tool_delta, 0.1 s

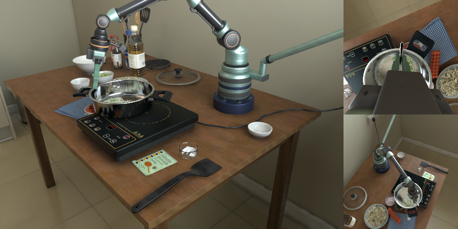R -298 390 1027, -24 97 -6, -24 0 97, 7. Camera 556, -1 45 89, 100 3 0

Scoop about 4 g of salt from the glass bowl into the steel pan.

R497500494500526500493
